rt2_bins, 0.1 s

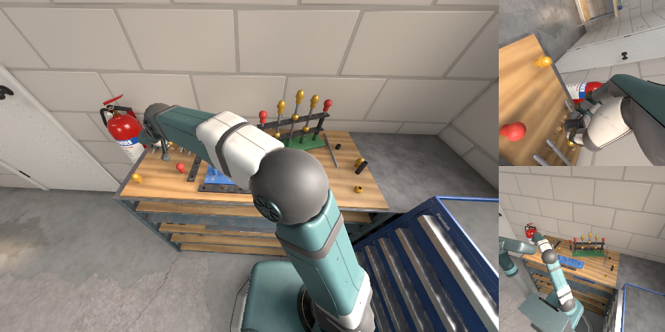R 399 603 177, 51 6 -86, -9 100 1, 12, tips 15 31 124, 23 57 126, 6 60 125. Base. Head 13 49. Camera 16 190 595, 64 14 -75, 22 -98 0

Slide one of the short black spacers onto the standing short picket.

0 130 112 138 128 129 124 255 128 128 128 128 128 128 128 128 128 128 128 128 128 128
